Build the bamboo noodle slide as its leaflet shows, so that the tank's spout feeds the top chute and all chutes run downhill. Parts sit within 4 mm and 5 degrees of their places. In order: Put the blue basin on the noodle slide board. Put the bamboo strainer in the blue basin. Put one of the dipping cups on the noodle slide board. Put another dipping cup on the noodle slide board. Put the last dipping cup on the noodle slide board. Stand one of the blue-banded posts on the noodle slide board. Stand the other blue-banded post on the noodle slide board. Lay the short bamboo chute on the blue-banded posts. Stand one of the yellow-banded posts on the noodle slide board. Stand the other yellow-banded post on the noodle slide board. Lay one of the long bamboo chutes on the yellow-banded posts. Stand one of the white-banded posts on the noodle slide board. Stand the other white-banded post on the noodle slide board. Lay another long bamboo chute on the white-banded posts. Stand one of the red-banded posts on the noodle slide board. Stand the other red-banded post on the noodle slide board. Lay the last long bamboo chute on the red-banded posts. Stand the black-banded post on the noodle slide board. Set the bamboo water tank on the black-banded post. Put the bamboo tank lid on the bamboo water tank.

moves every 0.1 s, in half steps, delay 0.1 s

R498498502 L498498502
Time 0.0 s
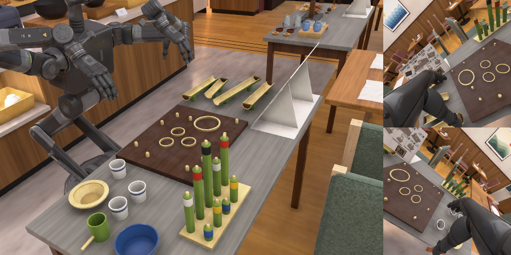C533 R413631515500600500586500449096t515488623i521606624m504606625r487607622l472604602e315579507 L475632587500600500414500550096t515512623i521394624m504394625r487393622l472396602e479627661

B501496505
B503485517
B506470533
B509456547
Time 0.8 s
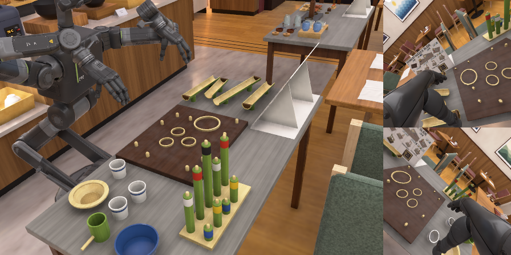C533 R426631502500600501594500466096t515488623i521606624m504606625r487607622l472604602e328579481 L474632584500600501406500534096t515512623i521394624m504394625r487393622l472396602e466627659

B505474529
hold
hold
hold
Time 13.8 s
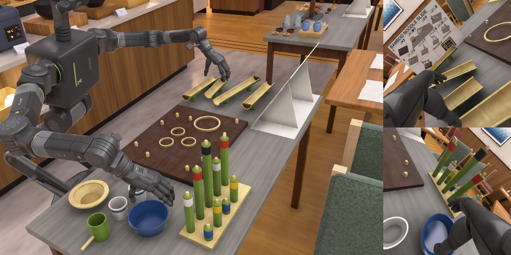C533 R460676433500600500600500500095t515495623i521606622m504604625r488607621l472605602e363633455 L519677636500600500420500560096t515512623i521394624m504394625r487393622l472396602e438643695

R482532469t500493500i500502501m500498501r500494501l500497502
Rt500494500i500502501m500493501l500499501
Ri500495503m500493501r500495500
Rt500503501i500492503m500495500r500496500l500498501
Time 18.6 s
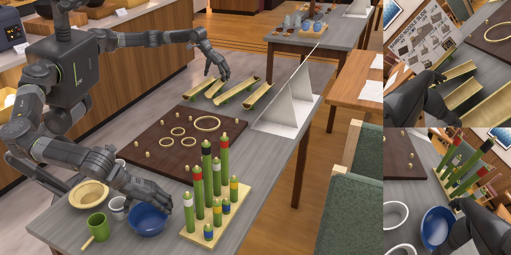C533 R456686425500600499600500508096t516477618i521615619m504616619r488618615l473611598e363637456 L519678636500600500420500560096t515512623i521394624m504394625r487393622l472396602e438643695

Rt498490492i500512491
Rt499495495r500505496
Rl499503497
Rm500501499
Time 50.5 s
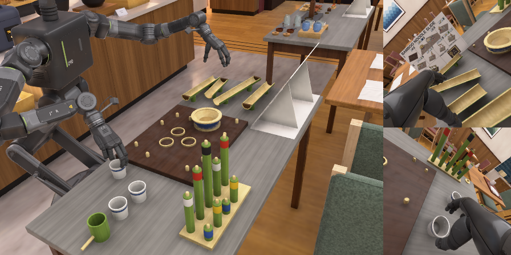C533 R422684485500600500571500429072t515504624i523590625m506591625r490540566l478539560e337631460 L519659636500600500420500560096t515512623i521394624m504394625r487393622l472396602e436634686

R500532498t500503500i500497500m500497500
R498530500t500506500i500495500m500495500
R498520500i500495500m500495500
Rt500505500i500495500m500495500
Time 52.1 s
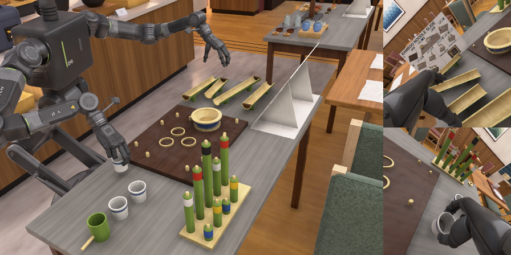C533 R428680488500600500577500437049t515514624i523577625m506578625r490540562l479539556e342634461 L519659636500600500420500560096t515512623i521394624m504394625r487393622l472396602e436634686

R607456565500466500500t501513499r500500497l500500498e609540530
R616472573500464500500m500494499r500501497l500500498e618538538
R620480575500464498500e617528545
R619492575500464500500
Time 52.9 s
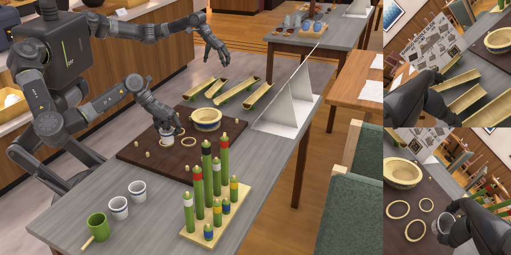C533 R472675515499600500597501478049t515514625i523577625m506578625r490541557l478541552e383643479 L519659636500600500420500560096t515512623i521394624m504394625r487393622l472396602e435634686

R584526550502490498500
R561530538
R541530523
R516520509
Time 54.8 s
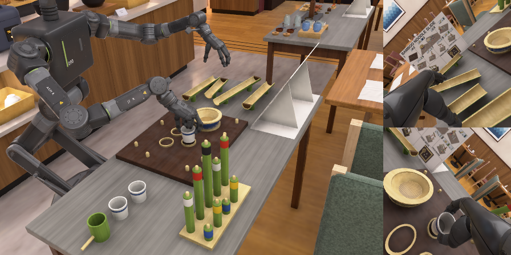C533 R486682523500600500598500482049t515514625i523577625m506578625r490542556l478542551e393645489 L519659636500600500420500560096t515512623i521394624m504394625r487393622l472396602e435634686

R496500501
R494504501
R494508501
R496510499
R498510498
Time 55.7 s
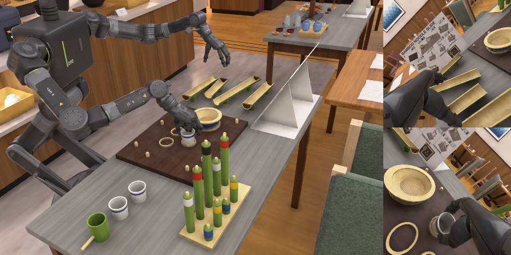C533 R485686523500600500598500482049t515514625i523577625m506578625r490542556l478542551e392647490 L519659636500600500420500560096t515512623i521394624m504394625r487393622l472396602e435634686

R498500500
hold
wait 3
Rt500511498i500495499m500495499r500501499
Rt500505500i500498500m500498500r500501500
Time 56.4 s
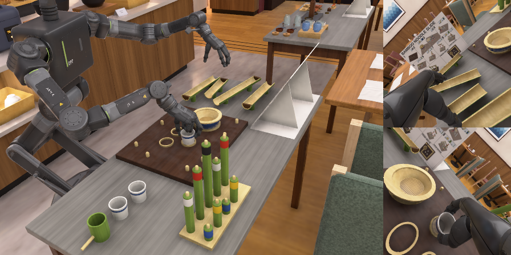C533 R485686523500600500598500482049t515514625i523577625m506578625r490542556l478542551e392647490 L519659636500600500420500560096t515512623i521394624m504394625r487393622l472396602e435634686

Rt500499500i500501500m500501500r500499500
Rr500499500
Rt500499500i500502500m500502500
Rt500498500i500502500m500502500
Ri500502500m500502500
Ri500502500m500501500r500500501l500500501
Ri500502500r500499502l500499504
Rr500499505l500499503
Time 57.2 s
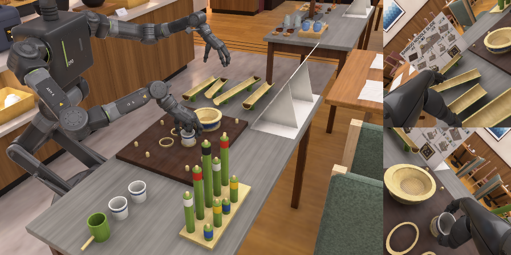C533 R485686523500600500598500482056t515511625i524581625m506582625r490541557l478541552e392647490 L519659636500600500420500560096t515512623i521394624m504394625r487393622l472396602e435634686

Ri500502500m500501500l501498505
R498480498t500495500i500506500m500506500l501500503
R498458498t500499500i500501500m501501500r500501504l500500503e508478490
R485428486t500495500i500505500m501505500l500500502
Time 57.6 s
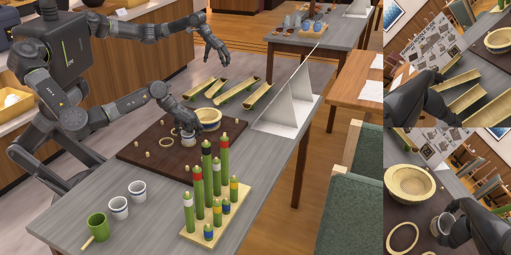C533 R485684523500600500598500482062t515509625i524585625m506585625r490540561l478540557e392646489 L519659636500600500420500560096t515512623i521394624m504394625r487393622l472396602e435634686

R468414469500498500500t500495500i500505500m500505500r500500502
R447412442500492500500r500500502
R431426421500486500500l501500501
R422446404500482502500r500500501
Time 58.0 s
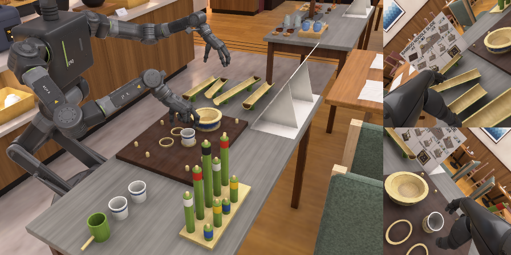C533 R479669517500600500599500485071t515504625i524590625m506590625r490541565l478540559e386640479 L519659636500600500420500560096t515512623i521394624m504394625r487393622l472396602e435634686

R421462396500480502500r500499501l501499501
R422476390500478502500
R424488387500478500500
R427498385500480500500
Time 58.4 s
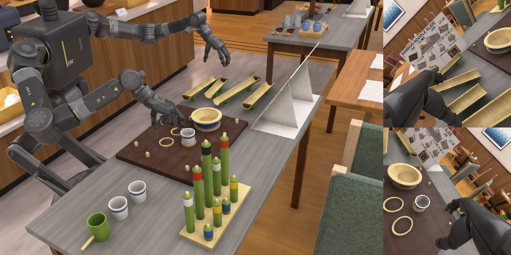C533 R464663497500600500600500498072t515503625i524590625m506590625r490540566l479539560e368634466 L519659636500600500420500560096t515512623i521394624m504394625r487393622l472396602e435634686

R429506384500480500500
R431514382500480500500e405460466
R433522384502480500500
R435528385500480500500
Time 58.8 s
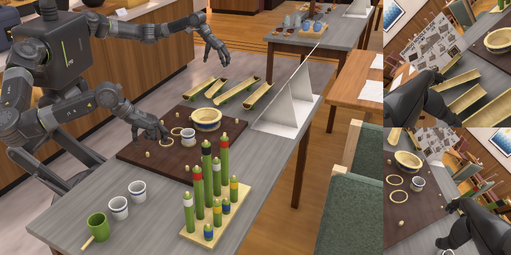C533 R451664475500600500599500512072t515503625i524590625m506590625r490540566l479539560e349627459 L519659636500600500420500560096t515512623i521394624m504394625r487393622l472396602e435634686

R437534385500480500500
R440538387500484500500
R442544390500488500500
R450546399
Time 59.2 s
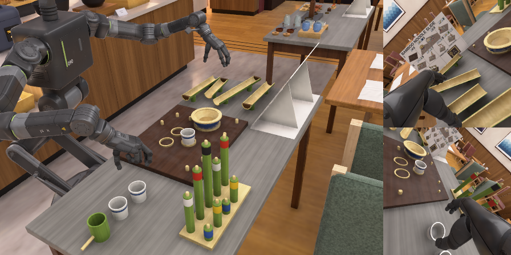C533 R440671453500600500597500523072t515503625i524590625m506590625r490540566l479539560e340624458 L519659636500600500420500560096t515512623i521394624m504394625r487393622l472396602e436634686

R457548416
R469544436
R479540459
R488526480
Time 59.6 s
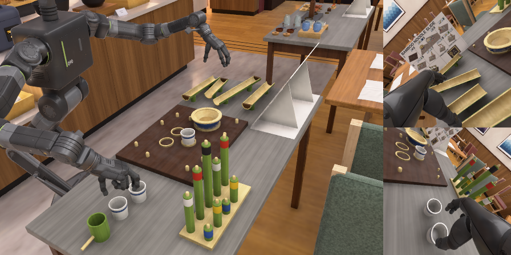C533 R432681437500600500597500525072t515503625i524590625m506590625r490540566l479539560e339626458 L519659636500600500420500560096t515512623i521394624m504394625r487393622l472396602e436634686

hold
R498500498
hold
hold
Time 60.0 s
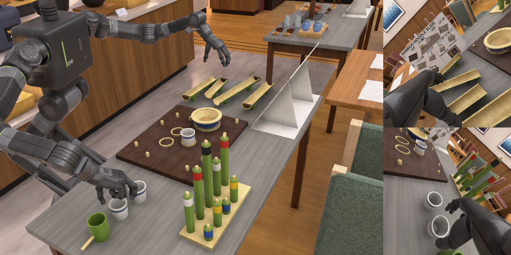C533 R431684435500600500597500525072t515503625i524590625m506590625r490540566l479539560e339627458 L519659636500600500420500560096t515512623i521394624m504394625r487393622l472396602e436634686

R498496502500498500500
hold
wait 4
R499498504
hold
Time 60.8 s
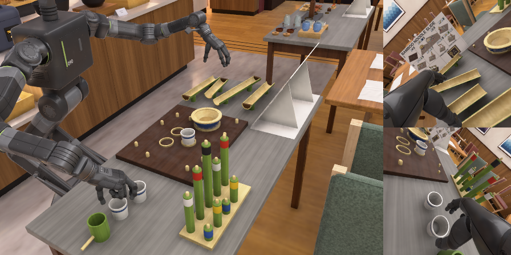C533 R431683435500600500597500526072t515503625i524590625m506590625r490540566l479539560e339627458 L519659636500600500420500560096t515512623i521394624m504394625r487393622l472396602e436634686

R501496504
R500496502
hold
hold
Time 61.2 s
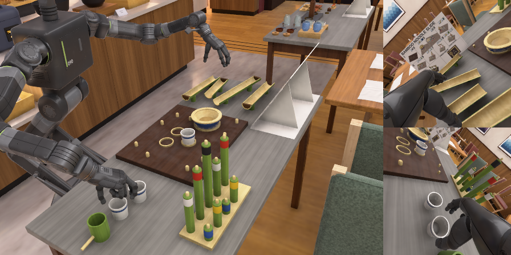C533 R431683436500600500597500526072t515503625i524590625m506590625r490540566l479539560e339627458 L519659636500600500420500560096t515512623i521394624m504394625r487393622l472396602e436634686

R498506502
R496514503
R496526503
R498530502t500502500i500498500m500497500
R500528502500502500500t500504500i500495500m500495500
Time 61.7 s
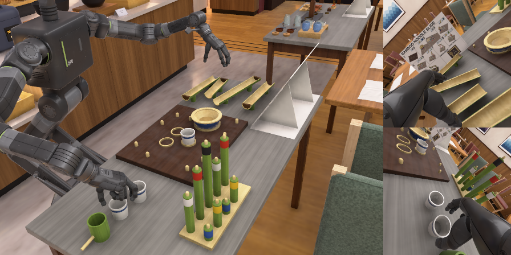C533 R431686436500600500597500526072t515503625i524590625m506590625r490540566l479539560e339628459 L519659636500600500420500560096t515512623i521394624m504394625r487393622l472396602e436634686

R498518500t500504500m500495500
R498508500t500504500i500495500m500495500
Rt500504500i500495500m500495500
Rt500504500i500495500m500495500
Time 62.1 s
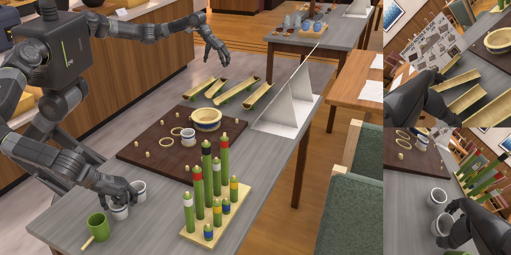C533 R431691436500600500597500525061t515508625i524584625m506584625r490540566l479539560e340630459 L519659636500600500420500560096t515512623i521394624m504394625r487393622l472396602e436634686

Rt500504500i500495500m500495500
Rt500504500i500495500m500495500
Rt500504500i500495500m500495500
Rt500499500i500495500m501500500
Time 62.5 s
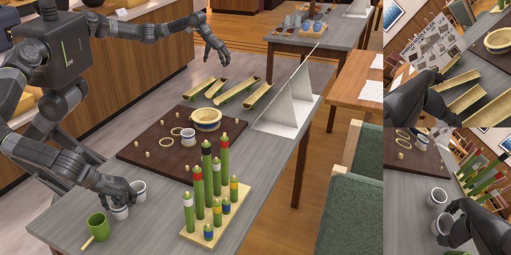C533 R431691436500600500597500525051t515512625i524578625m506578625r490540566l479539560e340630459 L519659636500600500420500560096t515512623i521394624m504394625r487393622l472396602e436634686

R498492502t500500499i500499500m500499500
R498472502t500505499i500499499m500498499r500500499l500500499
R499446506t501511499i500497499m500495499r500500497l500500498
R503418520t501513499i499495499m500494498l501500497
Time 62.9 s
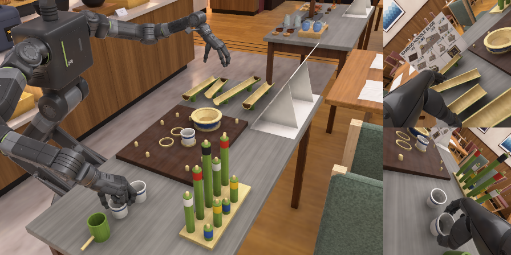C533 R431688436500600500597500525050t515512624i524576625m506577625r490540566l479539559e339629459 L519659636500600500420500560096t515512623i521394624m504394625r487393622l472396602e436634686

R509404539m500494499r500500497e488454488
R518402568i499494500m500493499r500500497l501501497e488458490
R524416593500502500500t500512499r500500497
R534438616r500500497l500500498
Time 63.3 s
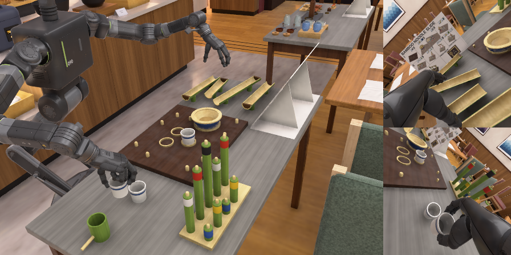C533 R434670447500600500597500524049t515513624i523576625m506577625r490540561l479540555e337621457 L519659636500600500420500560096t515512623i521394624m504394625r487393622l472396602e436634686

R539456621500504500500r500500497l500500498
R542476627
R543486629r500501498l500501498
R545496628500502500500
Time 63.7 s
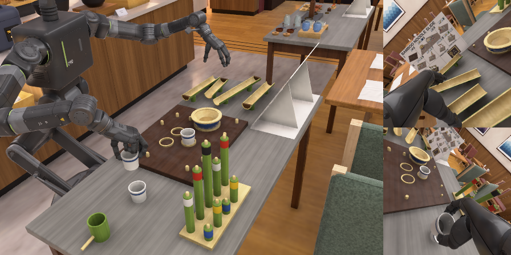C533 R443664471500600500597500523049t515513624i523576626m506577626r490540558l479540553e343624458 L519659636500600500420500560096t515512623i521394624m504394625r487393622l472396602e436634686

R546502626500504500500
R548508626r500501499l500501499
R550512625
R550518625502502500500
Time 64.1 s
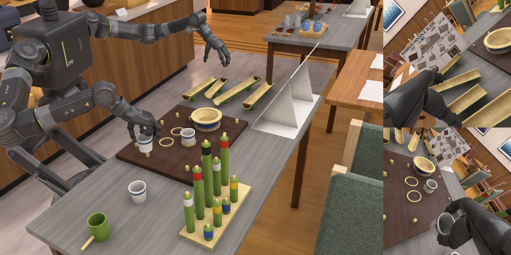C533 R452666494500600500598501521049t515513624i523576626m506577626r490541557l478541552e357633462 L519659636500600500420500560096t515512623i521394624m504394625r487393622l472396602e436634686

R550520623500504500500r499501499l500501499
R551524621
R551526619500502498500e589536560
R553530617500502498500e585532567
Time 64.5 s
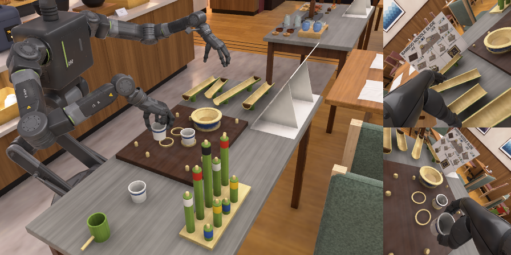C533 R461670515499600500598501519049t515513624i523576626m506577626r490542556l478542551e370639469 L519659636500600500420500560096t515512623i521394624m504394625r487393622l472396602e436634686

R552532615500504498500e581532571
R548534601e571530571
R539536587e556526563
R529532564
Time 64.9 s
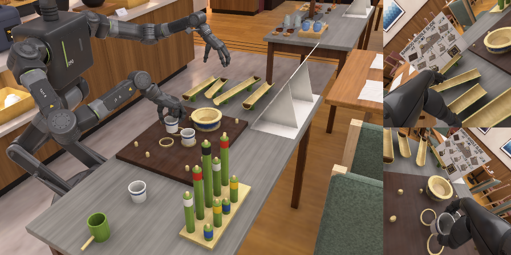C533 R472678537499600500598501517049t515513624i523576626m506577626r490542556l478542551e388646485 L519659636500600500420500560096t515512623i521394624m504394625r487393622l472396602e436634686

R520528543
R507518519
R501506506
R498498500502502500500
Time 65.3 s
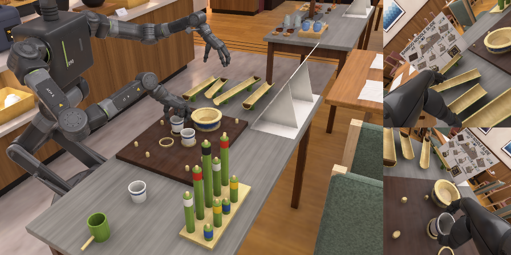C533 R475682543500600500598500517049t515513624i523576626m506577626r490542556l478542551e391649489 L519659636500600500420500560096t515512623i521394624m504394625r487393622l472396602e435634686

hold
hold
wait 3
R497498496
R497498494
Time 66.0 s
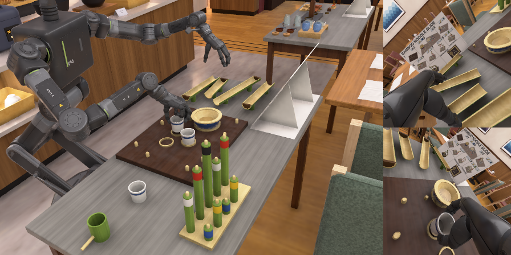C533 R475682543500600500599500517049t515513624i523576626m506577626r490542556l478542551e391649490 L519659636500600500420500560096t515512623i521394624m504394625r487393622l472396602e435634686

hold
hold
hold
R498498498498500498500
R496498501495500497500
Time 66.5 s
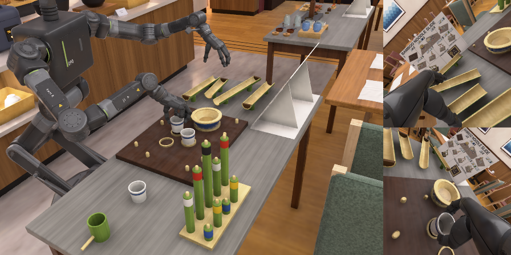C533 R475682543500600500599500517049t515513624i523576626m506577626r490542556l478542551e390649489 L519659636500600500420500560096t515512623i521394624m504394625r487393622l472396602e435634686

R494498501493500493500
hold
R496502499
R498506498
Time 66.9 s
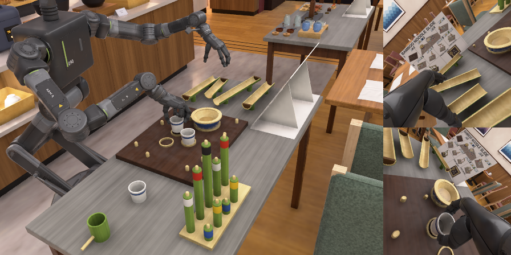C533 R474682543503600497599498517049t515513624i523576626m506577626r490542556l478542551e390649489 L519659636500600500420500560096t515512623i521394624m504394625r487393622l472396602e435634686

R498510498
R498510498
R498510500
R498510500
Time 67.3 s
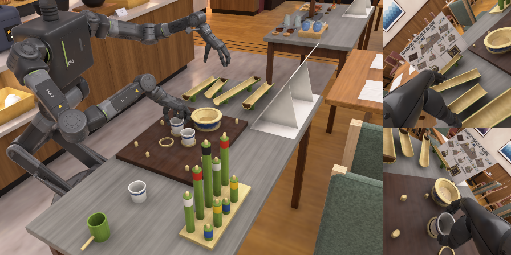C533 R474684543503600497599498517049t515513624i523576626m506577626r490542556l478542551e389650490 L519659636500600500420500560096t515512623i521394624m504394625r487393622l472396602e435634686

R498508500
R498504498
hold
hold
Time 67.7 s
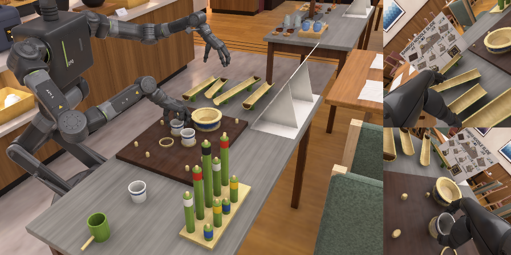C533 R474686543503600497599498517050t515512624i523576626m506577626r490542556l478542551e389651490 L519659636500600500420500560096t515512623i521394624m504394625r487393622l472396602e435634686

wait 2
Rt500506500i500497500m500497499
Rt500499500i500499500m500499500
Ri500501500m500501500
Rt500499500i500502500m500502500
Rt500498500i500503500m500503500
hold
Ri500503500m500503500r500500501l500500501
Rt500501500i500503500r500500503l500498504
Rt500502500r500499503l500499503
Rr500498507l501498505
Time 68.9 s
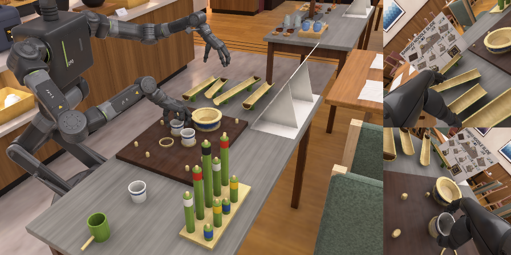C533 R474686543503600497599498517057t515510624i524581626m507582626r490542559l478541554e389651490 L519659636500600500420500560096t515512623i521394624m504394625r487393622l472396602e436634686

R498486498t500496500i500506500m500506500r500499505l500500503
R498462498r500500504l500500503
R484438489500498500500r500500502l500500502
R458426469500496500500r500500502
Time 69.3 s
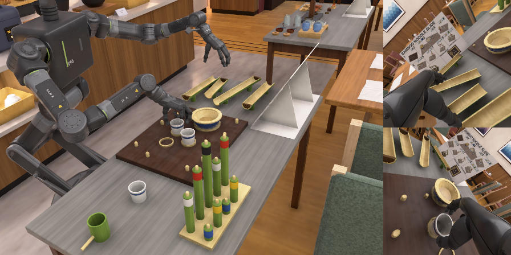C533 R474680543503600497599498517066t515507624i524587626m507587626r490540564l478540558e390649489 L519659636500600500420500560096t515512623i521394624m504394625r487393622l472396602e436634686

R429430443500494502500
R406448425500490502500l501500501
R392470417503488504500e398468412
R383490413503486504500l501499501e375462412
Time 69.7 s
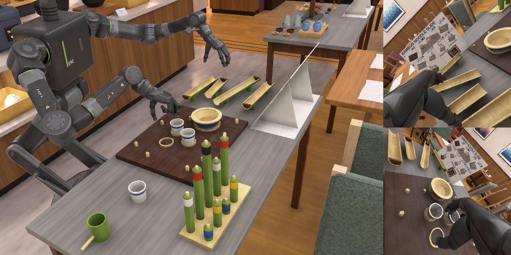C533 R458670530503600497597498523066t515506624i524587626m507588626r490540566l479540559e377644475 L519659636500600500420500560096t515512623i521394624m504394625r487393622l472396602e435634686

R383504413503488504500
R385518412503488504500
R393528419503488504500
R406534429503488504500
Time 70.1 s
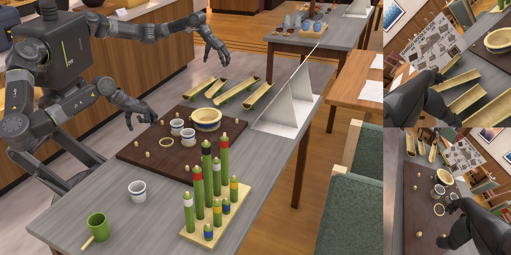C533 R437673514501600499595499530066t515506624i524587626m507588626r490540566l479539559e350634461 L519659636500600500420500560096t515512623i521394624m504394625r487393622l472396602e435634686

R425534444
R446532459502494502500
R465522476
hold
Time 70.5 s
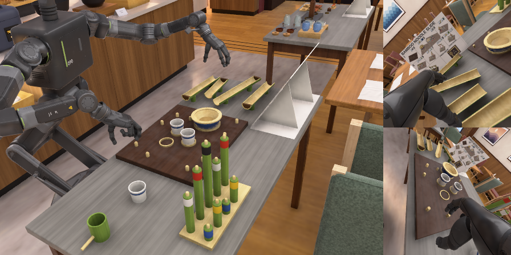C533 R426679506500600500594500535066t515506624i524587626m507588626r490540566l479539559e335624458 L519659636500600500420500560096t515512623i521394624m504394625r487393622l472396602e436634686

hold
hold
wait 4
R500500502
hold
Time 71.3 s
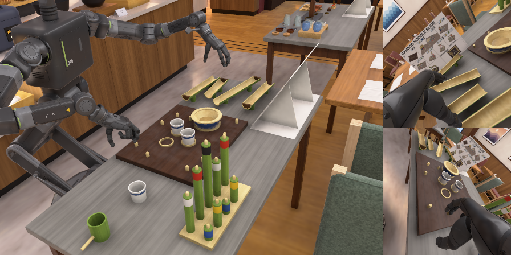C533 R425679505500600500594500535066t515506624i524587626m507588626r490540566l479539559e335624458 L519659636500600500420500560096t515512623i521394624m504394625r487393622l472396602e436634686

hold
R498498500
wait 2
B501497502
B505488508
B511476518
